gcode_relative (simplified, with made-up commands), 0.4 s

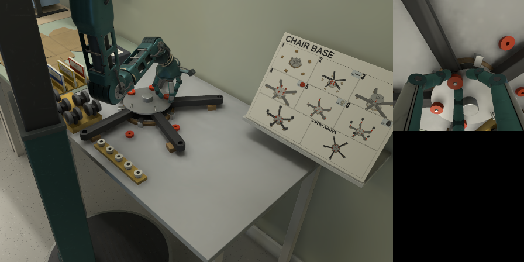R 372 175 851, 0 0 -100, -96 -27 0, 36, tips 0 -25 152, 22 13 152, -25 15 154. Base. Camera -169 -935 1640, 41 67 -61, 87 -50 4

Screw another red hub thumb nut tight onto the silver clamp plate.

G91 G1 X-4.0 Y4.8 Z-0.3 A0.0 B0.0 C0.0 S34.2
M100 (thumb) 0.0 -1.0 0.0
